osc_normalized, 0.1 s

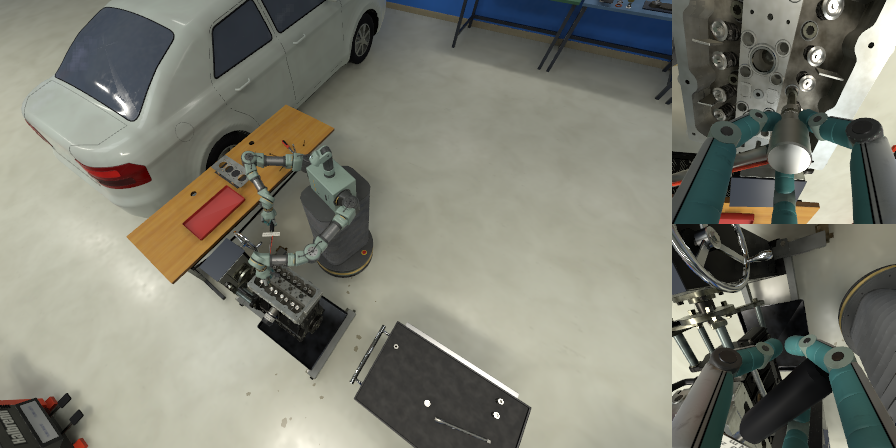R 455 -143 925, 25 -1 -97, -87 44 -23, 20, tips 0 -11 147, 11 3 147, -6 31 146. L 662 200 977, 10 1 -99, 49 87 6, 15, tips 0 24 145, 12 -4 146, -9 -4 146. Base. Camera 572 948 2515, -25 -43 -87, -78 62 -9

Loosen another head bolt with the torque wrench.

[0.072, -0.033, 0.010, -0.009, -0.008, 0.053, 0.78, 0.000, 0.000, 0.000, -0.006, 0.002, -0.003, 0.000, -0.003, -0.006, 0.004, -0.002, 0.000, -0.008, -0.002, 0.053, 0.61, 0.000, 0.000, 0.000, 0.000, 0.000, 0.000, -0.004, 0.007, -0.003, 0.000, 0.000, 0.000]
